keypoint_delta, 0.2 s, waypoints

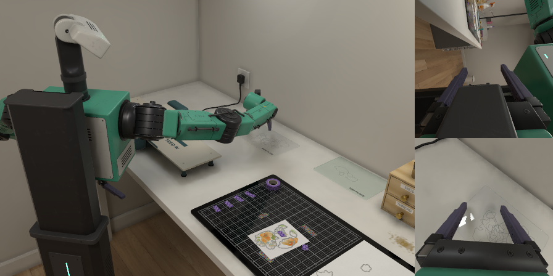R 214 804 1546, 19 76 63, 95 0 -30, 80. L -287 780 1097, 73 0 -69, 0 -100 0, 80. Camera 841, 0 49 87, 100 0 0

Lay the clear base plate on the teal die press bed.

R500505500499501499500501500 L500500500
